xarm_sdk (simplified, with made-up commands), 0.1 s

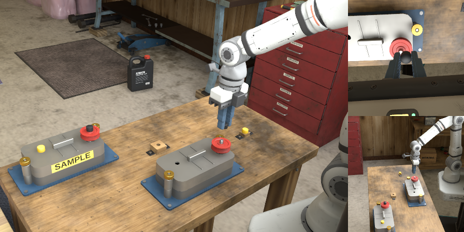R 394 153 165, 1 0 -100, 30 -96 1, 20. Base. Camera -397 703 746, 77 -38 -51, -40 -91 6
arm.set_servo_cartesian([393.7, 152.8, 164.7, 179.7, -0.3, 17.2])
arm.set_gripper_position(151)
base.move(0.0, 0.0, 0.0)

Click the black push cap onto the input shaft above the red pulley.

arm.set_servo_cartesian([381.9, 162.1, 143.6, 180.0, -0.1, 17.2])
arm.set_gripper_position(0)
base.move(-0.1, 0.0, 0.0)
